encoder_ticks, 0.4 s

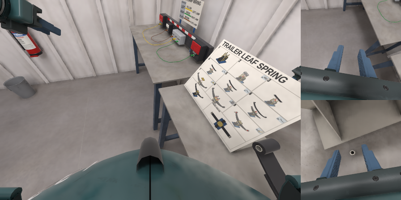R joints 107 70 -118 52 130 -98 64, 433 -530 154, -4 51 -86, 99 10 1, 46. L joints 91 70 -61 107 -102 74 26, 544 335 350, 74 -14 -66, -18 -98 0, 32. Torso joints 408. Base. Head 0 48. Camera 109 0 484, 67 0 -74, 0 -100 0
3263,2849,709,2641,3523,939,2779,46,3080,2845,1350,3262,882,2886,2344,32,408,0,0,2048,2047,2595

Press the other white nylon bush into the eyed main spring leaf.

3227,2862,712,2689,3523,992,2784,46,3080,2845,1350,3262,882,2886,2344,32,408,0,0,2048,2047,2593
